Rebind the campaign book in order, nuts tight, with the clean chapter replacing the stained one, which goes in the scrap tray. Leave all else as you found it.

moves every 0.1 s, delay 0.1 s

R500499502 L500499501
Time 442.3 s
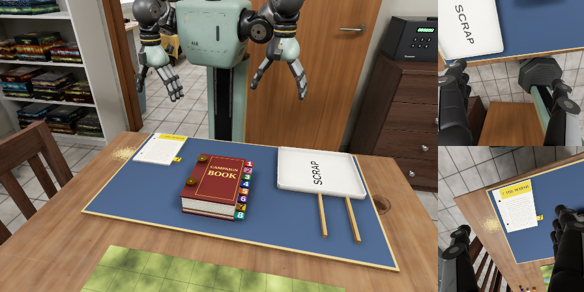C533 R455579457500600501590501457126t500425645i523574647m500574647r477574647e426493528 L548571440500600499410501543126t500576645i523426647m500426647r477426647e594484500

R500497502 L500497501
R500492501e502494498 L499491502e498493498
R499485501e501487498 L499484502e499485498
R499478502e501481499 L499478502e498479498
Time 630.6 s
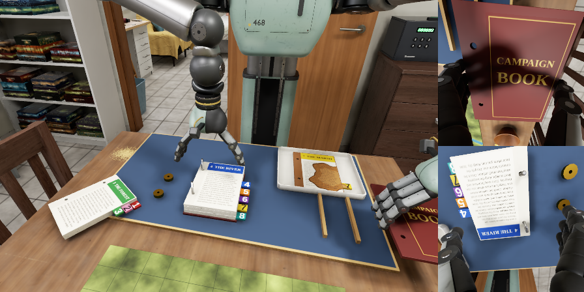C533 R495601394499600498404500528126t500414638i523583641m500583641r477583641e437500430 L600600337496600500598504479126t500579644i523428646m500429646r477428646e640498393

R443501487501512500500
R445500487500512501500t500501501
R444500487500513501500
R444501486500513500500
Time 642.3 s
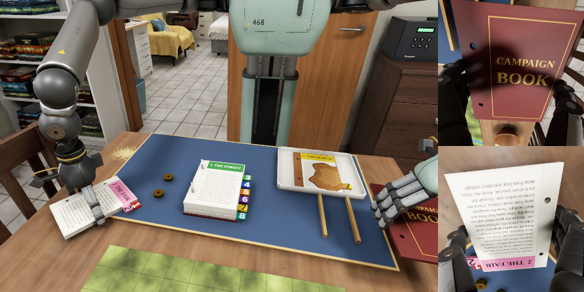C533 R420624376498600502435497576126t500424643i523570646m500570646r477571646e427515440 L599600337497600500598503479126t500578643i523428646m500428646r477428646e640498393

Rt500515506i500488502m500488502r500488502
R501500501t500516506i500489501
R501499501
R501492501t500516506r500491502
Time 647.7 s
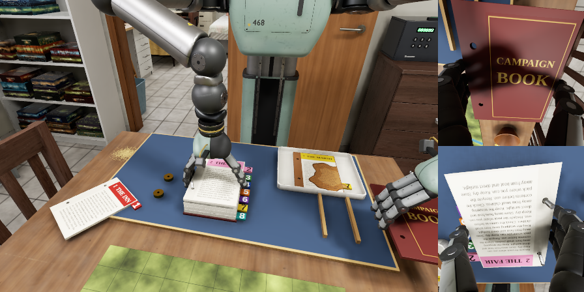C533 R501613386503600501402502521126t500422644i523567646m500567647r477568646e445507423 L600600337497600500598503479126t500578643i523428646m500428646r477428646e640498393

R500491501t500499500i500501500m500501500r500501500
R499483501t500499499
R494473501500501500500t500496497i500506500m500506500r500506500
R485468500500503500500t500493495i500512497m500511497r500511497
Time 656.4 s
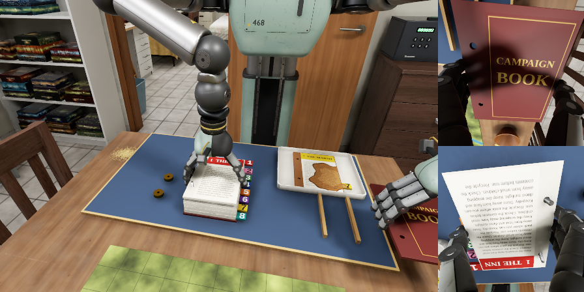C533 R501612386500600500402500522126t500423644i523567646m500567647r477567646e446506423 L599600337497600500598503479126t500578643i523428646m500428646r477428646e640498393

hold
hold
Rt500511504i500493502m500494502r500493502 L494498505
R500498501t500504502i500498501m500498501r500498501 L486498509
Rt500499500i500501500m500501500r500501500 L475499514
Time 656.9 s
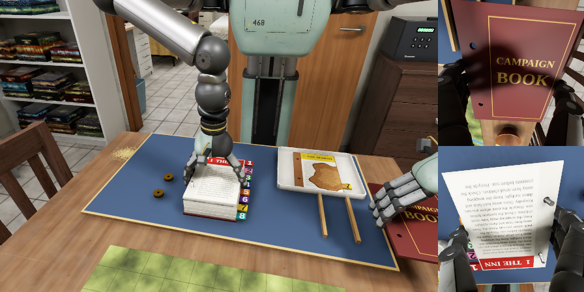C533 R501613386500600500402500522126t500423644i523567646m500568647r477568646e446507423 L598600338496600500598504479126t500578643i523428646m500428646r477428646e640497393

R500497501 L465500520
R499492501i500501500m500501500r500501500 L456500524500500499500
R499484501t500499500m500501500 L450499528e474499492
R495474502500502500500t500497498i500503500m500503500r500503500 L448499529
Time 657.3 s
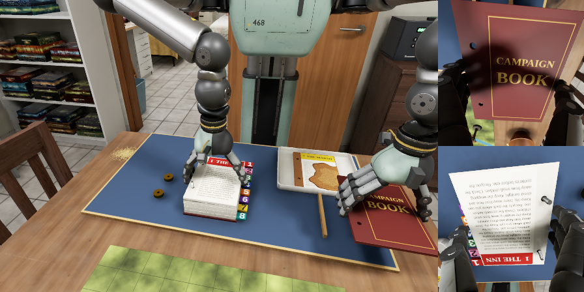C533 R501610386500600500402500522126t500422644i523569646m500569647r477569646e446506423 L581600346497600500598503479126t500578643i523428646m500428646r477428646e636498392

R487470502500507500500t500495497i500509499m500508498r500509499 L448499529
R470479501500517500500t500495497i500510498m500509498r500509498 L449500529
R454492500500527500500t500498498i500506498m500506498 L449500529500500499500
R445499501500532500500t500501500 L447500528e458504495
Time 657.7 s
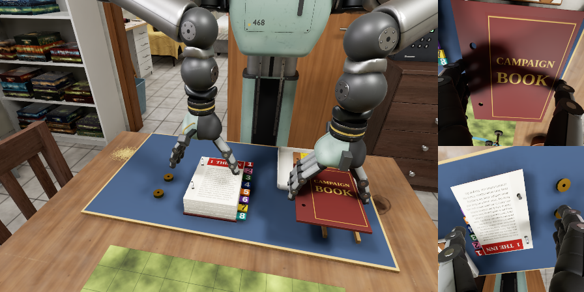C533 R492600386500600500408500539126t500417641i523578645m500578645r477578645e440500428 L559600359498600500598502479126t500578643i523428646m500428646r477428646e623499389

R446500501500532500500t500502501 L448500528e455501498
R452500501500529500500 L449500529
R461500501500524500500e485502517 L449499529t500480507i500510503m500513503r500508502
R474499500500516501500 L450499528500500500500
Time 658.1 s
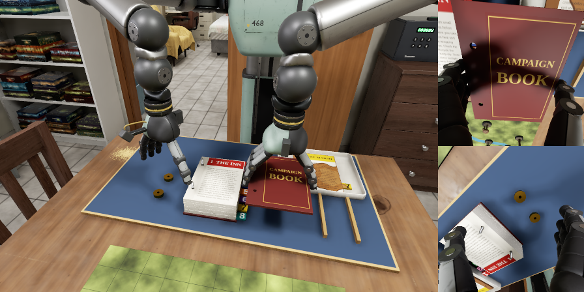C533 R469601386501600500435501576126t500419642i523579644m500578644r477579644e427503439 L535601371498600500598502479126t500578643i523428646m500428646r477428646e604500388

R485499500500510501500 L452500527
R493499500 L456500525499500500500e453497512
L463501521e459494513
L477505513
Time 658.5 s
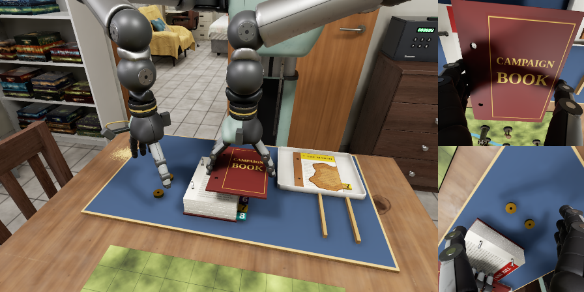C533 R463601385500600500446500584126t500419642i523579644m500579644r477579644e424502443 L514601382499600500598501479126t500578644i523428646m500428645r477428646e584501391

L492509506
L500507502
R502499501
L501499501
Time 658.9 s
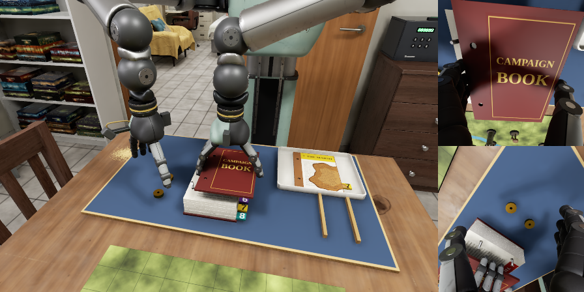C533 R463601385500600500445500584126t500419642i523579644m500579644r477579644e425502443 L510604384499600499598501479126t500578644i523428646m500428645r477428646e577502393

hold
hold
hold
R502499500 L503499500
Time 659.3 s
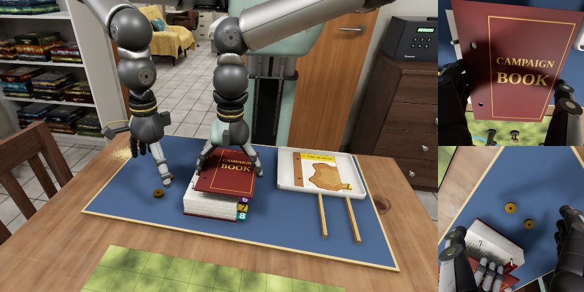C533 R463601386500600500445500584126t500419642i523579644m500579644r477579644e424502443 L510604385499600499598501479126t500578644i523428646m500428645r477428646e577502393

R503499500
L503499501
hold
hold
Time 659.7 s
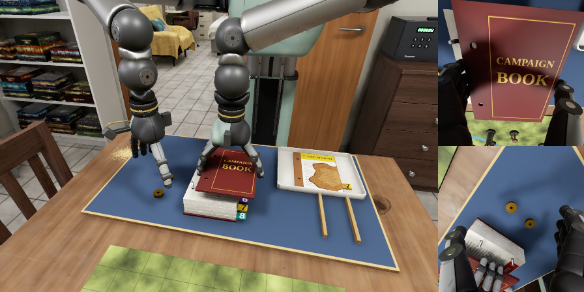C533 R463601385500600500445500584126t500419642i523579644m500579644r477579644e425502443 L510604384499600499598501479126t500578644i523428646m500428645r477428646e578502393

hold
R501500501t500504502i500497502m500496502r500496502 L496499502
R501501501t500507503i500494503m500493503r500492503 L491499503501500499500
R501502501t500510502i500491502m500490502r500489502 L485499504
R500502501t500510502i500489501m500489501r500489501 L482499505
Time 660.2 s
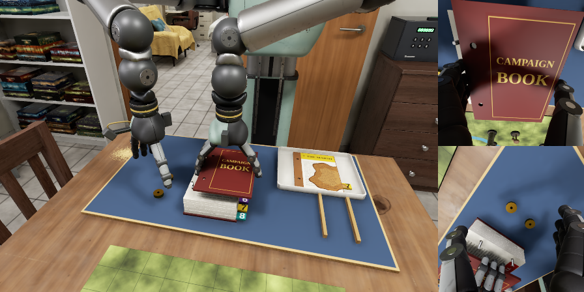C533 R463601385500600500445500584126t500422643i523576645m500576646r477576645e425503443 L508605385500600500598500479126t500578644i523428646m500428645r477428646e575502394

R501502501t500506501i500489500m500489500r500490500 L485500504
R501502501t500502500i500490500m500490500r500491500 L491501503500499500500
Rt500503500i500490500m500490500r500490500
Rt500507500i500490500m500490500r500490500 L501500501
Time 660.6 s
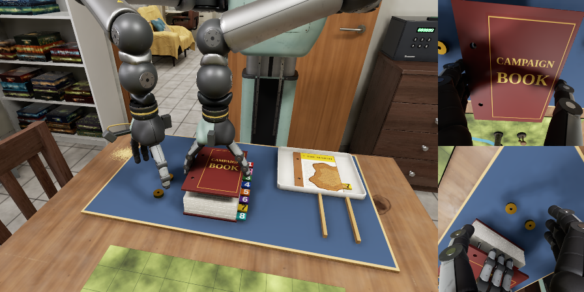C533 R463603386500600500445500584113t500431645i523562646m500561647r477562647e425503443 L501605386500600501598500480126t500578644i523428646m500428645r477428646e569504397

Rt500510500i500489500m500489500r500489500
Rt500511500i500489500m500489500r500489500 L501499501
Rt500510500i500489500m500489500r500489500
Rt500510499i500495500m500495500r500495500
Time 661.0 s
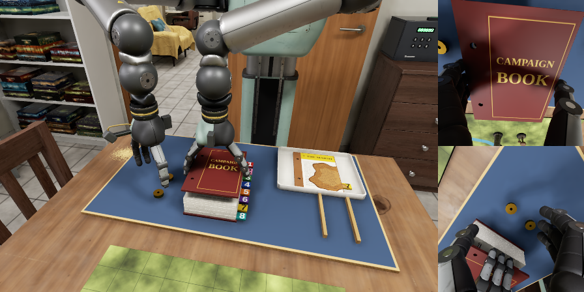C533 R463603386500600500445500584091t500440645i523549646m500548647r477549647e425503443 L501605386500600501598500480126t500578644i523428646m500428645r477428646e568504397

Rt500510499i500495500m500496500r500495500
Rt500510500
Rt500501500i500499500m500499500r500499500
Rt500499500i500499500 L501500501
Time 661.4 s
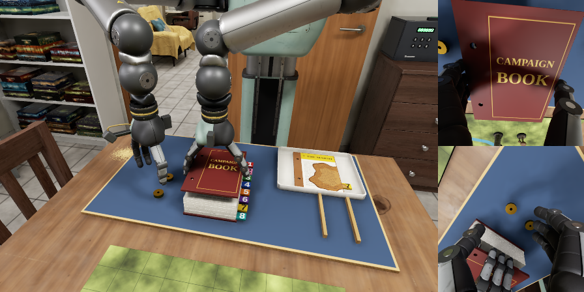C533 R463603386500600500445500584074t500450645i523542646m500542647r477542647e425503443 L501605386500600501598500480126t500578644i523428646m500428645r477428646e568504397

Rt500502500i500499500m500499500r500499500 L501501501
Rt500506500 L501503501
L501504501
Rt500501500 L501503501
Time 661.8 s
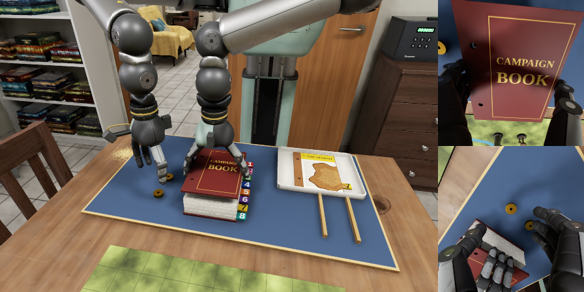C533 R463603386500600500445500584072t500452645i523542646m500542647r477541647e425503443 L501606386500600501598500480126t500578644i523428646m500428645r477428646e568505397

Rt500505500i500496500m500496500r500497500
Rt500502500i500499500m500499500r500500501 Lt500481507r500509503
Rt500504500i500498500m500498500r500499500
Rt500501500i500501500m500502500r500501500 Lt500482506i500512503r500512503
L502502501
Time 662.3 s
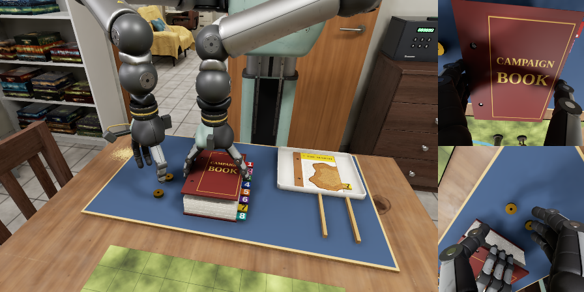C533 R463603386500600500445500584065t500457645i523540646m500539647r477540647e425503443 L501608386500600501598500480126t500578644i523428646m500428645r477428646e568506397

L502506501
L501509500500501501500
L501509500
L502505501
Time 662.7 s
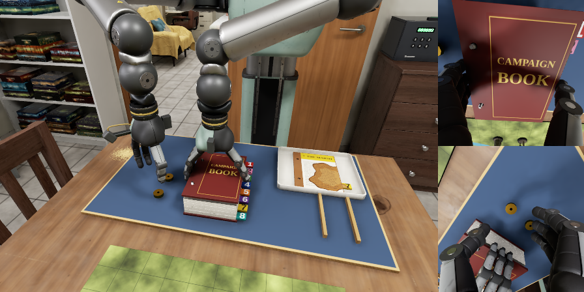C533 R463603386500600500445500584066t500457645i523540646m500541647r477541647e425503443 L501610386500600501598501479126t500579643i523429646m500429646r477429646e568507397

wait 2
L501499501t500488505i500507502m500508502r500507502
L501498501t500497502i500502501m500502501r500502501
L501498501t500501500i500499500m500499500r500499500
L501497501
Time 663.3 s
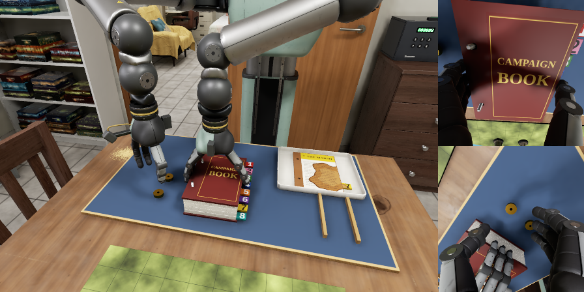C533 R463603386500600500445500584066t500457645i523540646m500541647r477541647e425503443 L501611386499600501598501479126t500581643i523429646m500429646r477429646e568508397

L502493501t500499500i500499500m500499500r500499500
L502488501t500500499i500499500m500499500r500499500
L502482501t500503497i500496500m500496500r500496500
L502479501t500506496i500492497m500492497r500492497
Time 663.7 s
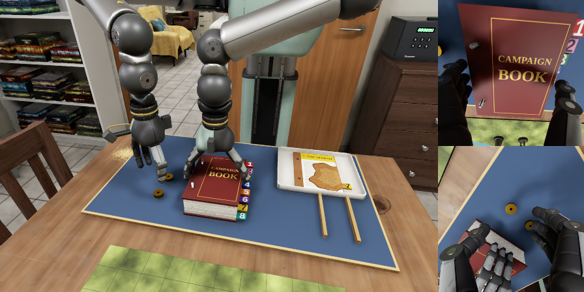C533 R463603386500600500445500584066t500457645i523540646m500541647r477541647e425503443 L501609386499600501598501479126t500580642i523427646m500427645r477427646e569507397

L504481501499500501500t500508495i500490495m500490495r500490495
L506486501499500502500t500509494i500490493m500489493r500489493
L504492501500500502500t500506496m500492495
Lt500502498
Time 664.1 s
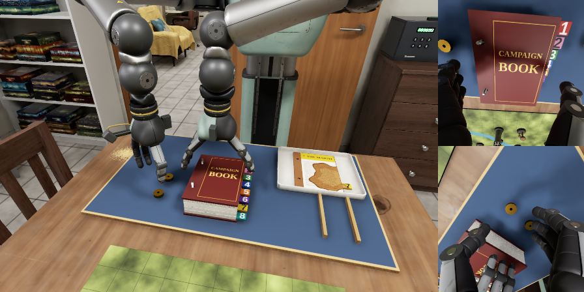C533 R463603386500600500445500584066t500457645i523540646m500541647r477541647e425503443 L502602386498600500598502479126t500586639i523419642m500419642r477419642e572502396

Lt500499500i500498499
R501499501
Lt500499501
hold
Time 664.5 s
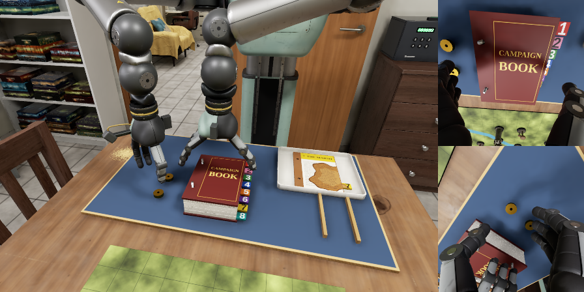C533 R463603386500600500445500584066t500457645i523540646m500541647r477541647e425503443 L502601386497600500598503479126t500589636i523413638m500413638r477413638e573502395

R501502501t500503500i500496500m500497500r500497500 Li500502502m500503503r500503503
R501509501t500507500i500493500m500493500r500493500 Lt500497503i500504503m500504503r500504503
R501519500500501500500t500510500i500490500m500490500r500490500 L504500500t500496503r500504503
R500529500t500512500i500489500m500489500r500489500 L509503499t500492505i500505503m500506503r500506503
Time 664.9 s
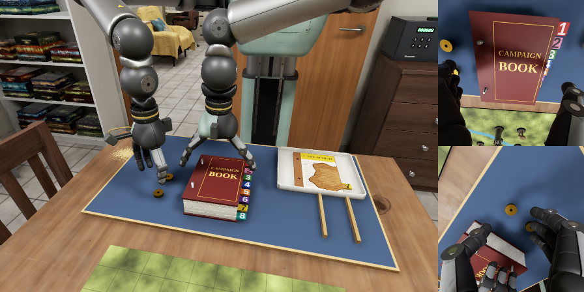C533 R463606385500600500445500584058t500461645i523536646m500537647r477536647e425504442 L503601386497600500598503479126t500588638i523415640m500415641r477415640e573502395

R500532501t500512500i500488500m500488500r500488500 L520505496t500497502i500501501m500501501r500501501
R500527501t500512500i500488500m500488500r500488500 L535504494t500499500e529498489
R502521501i500493500m500492500r500493500 L546501492500500499500t500501499m500499499e537494488
R502516501t500510497i500495499m500495499r500495499 L550500491e542494489
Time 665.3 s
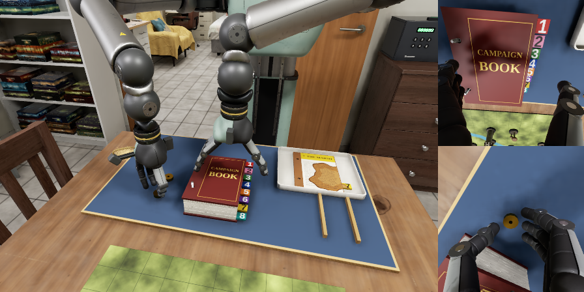C533 R463619385500600500446500584032t500474645i523522647m500523647r477523647e426511440 L514603384497600500598502479126t500584640i523417642m500417642r477417642e581502392

R501511502t500502500i500499500m500498500r500498500 L547505491
Ri500497500m500499500r500496500 L539512492
R500500501t500512496i500494498m500492498r500493498 L526517495500500499500
Rt500526488i500487495m500485495r500487495 L514519498
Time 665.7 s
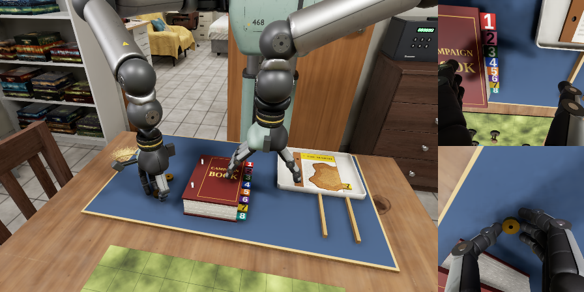C533 R463623386500600500446500584026t500478645i523519646m500521647r477519647e427514439 L532606380498600500598502479126t500584639i523417642m500417641r477417642e598501388

Rt500528486i500487495m500484494r500487494 L507517500
Rt500523489i500490497m500481493r500490496 L506514500
Rt500517492m500478492r500496499 L506514500m500501501r500502501
Rt500513495i500493498m500482494r500500501 Li500504502m500503502r500505502
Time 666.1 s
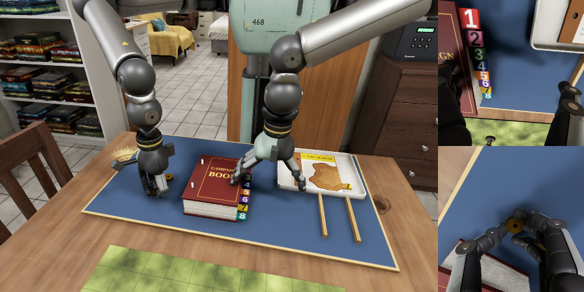C533 R463623386500600500446500584018t500488641i523512644m500524647r477505641e427514439 L535612379495600500598504479126t500584639i523413639m500414639r477413639e602505387

Rt500509497i500495498m500484495r500503502 L503509501i500506503m500505503
Rt500506498i500497499m500486496r500505502 Li500508504m500507504r500508504
R500496499t500504499i500499500m500487497r500505502 Li500509504m500508504r500509504
R500488499t500502499i500501500m500489497r500505502 L503508501499499494500i500510505m500509505r500510505
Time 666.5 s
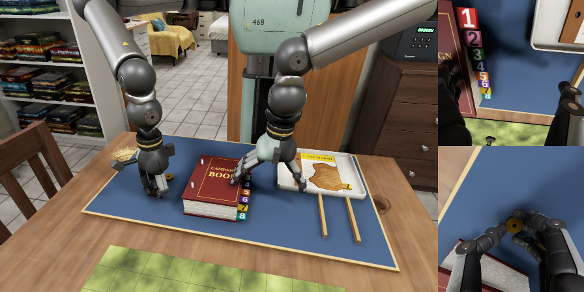C533 R463623386500600500446500584020t500486643i523512644m500523647r477508643e427514439 L535612379493600500598507479126t500585639i523412639m500413639r477412639e604506387

R501480500t500501500i500502501m500490498r500505502 Li500510505m500509505r500510505
R501473501t500501500i500503501m500491498 Li500510505m500509505r500511505
R501470500i500502501m500489497 L504508501i500511505m500510505
R501470500t500502500i500500501m500492498e499483502 Li500511506r500512506
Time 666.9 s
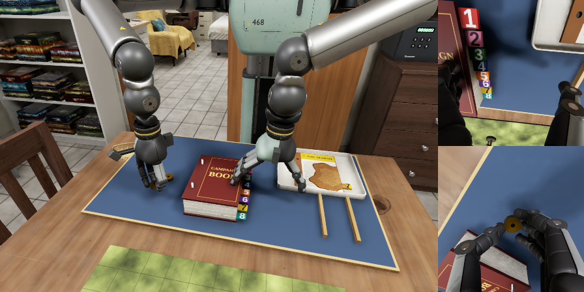C533 R463613386500600499446501584021t500483644i523514645m500521647r477513645e426510441 L535612379493600500597507479126t500585639i523414639m500414640r477414639e604506387

R504472500t500501500i500501501m500493498r500501501 Li500511506m500510506
R509473499 Li500512506r500512506
R522480497i500502501m500495499r500502501e511483489 Lm500510505
R537490493t500501500e521485478
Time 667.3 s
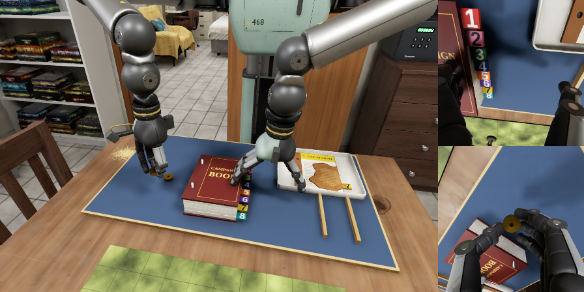C533 R466602385500600500446500584021t500481645i523514646m500520647r477515646e425504442 L534612379493600500597507479126t500585639i523416641m500416641r477416640e605506387

R547498492i500502500m500496499e527495472 Li500512505m500510504r500511505
R550501492r500501500e530503471 Lr500511505
R542502493m500497499e527503476
R529502495m500497499 Li500512506m500510505r500512506
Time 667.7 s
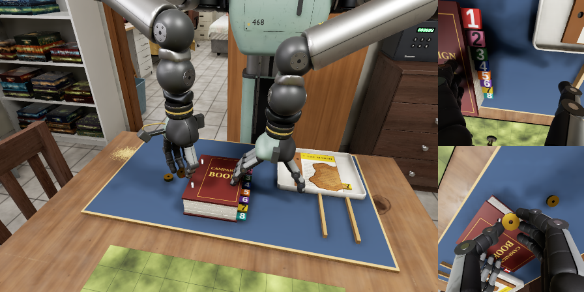C533 R485601382500600500446500584019t500481645i523516646m500518646r477516646e436500431 L534612379492600501597508479126t500585639i523416641m500417641r477416641e605506387

R516501498t500500499i500501500m500501500r500502500
Rt500499500
R501500500t500499500r500501500
hold
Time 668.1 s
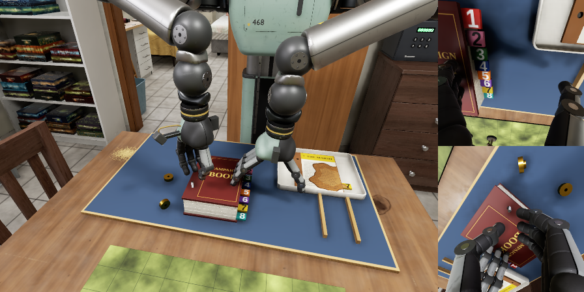C533 R491601381500600500446500584018t500481645i523517646m500517646r477517646e441501427 L534612379492600500597508479126t500585639i523416641m500417641r477417641e605506387

Li500512505m500510504r500512505
L501500500500500500500
Li500513505
Li500508503
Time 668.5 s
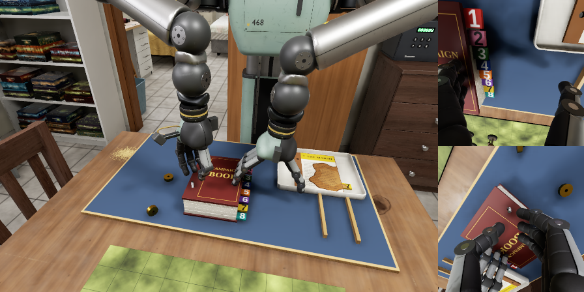C533 R491602381500600500446500584019t500481645i523517646m500518646r477518646e441501427 L534611379489599501597511479126t500585639i523423644m500423644r477423644e607506387

Li500504502m500503501r500504501
Li500503501m500501501r500502501
Li500501501m500499500r500501500
Li500500501m500498500r500499500
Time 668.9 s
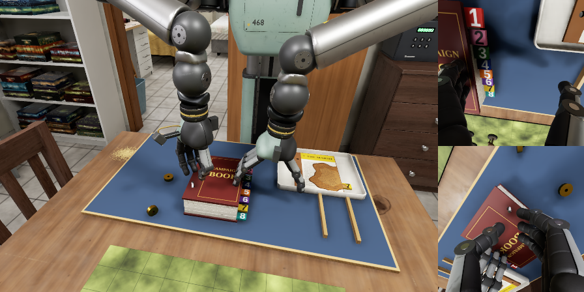C533 R491602381500600500446500584019t500481645i523517646m500518646r477518646e441501427 L534611379490599501597510479126t500584639i523424644m500423644r477424644e607506387

Rt500498500i500502500m500501500r500501500 Li500499500m500498499r500498499
R501499501t500495500i500505500m500505500r500505500 Li500499499m500497499r500498499
Rt500492500i500508500m500508500r500508500 Li500499499m500497499r500498499
R497497502t500489500i500510500m500510500r500511500 Li500499499m500497499r500497499
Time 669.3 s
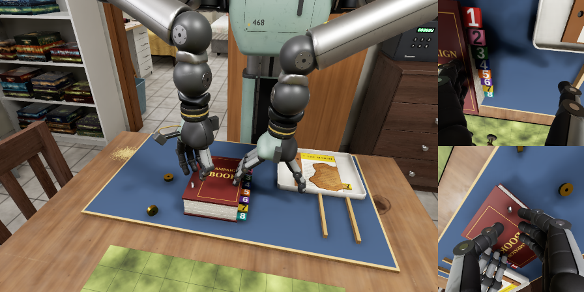C533 R491602381500600500446500584024t500478645i523520646m500520646r477520646e441501427 L534611379490600501597510479126t500584639i523421643m500420643r477421643e606506387

R491496502t500488500i500512500m500511500r500512500 Li500498499m500497498
R480497504t500489500i500510500m500510500r500510500 Lr500497499
R468499507 Li500498499
R457501508 Lm500498499
